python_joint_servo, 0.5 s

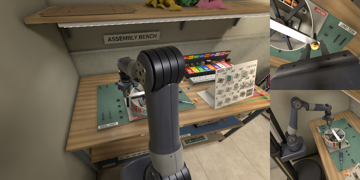R joints -7 32 80 0 68 144, 523 60 160, 0 0 -100, -69 72 0, 34. Torso joints 519. Base. Camera 21 134 688, 69 -18 -70, -25 -97 0
arm.servo_j([-0.128, 0.557, 1.402, -0.002, 1.183, 2.507])
arm.gripper.move(0.034)
torso.move(0.519)
base.move(0.000, 0.000, 0.000)

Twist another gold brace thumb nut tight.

arm.servo_j([-0.129, 0.553, 1.407, -0.004, 1.177, 1.823])
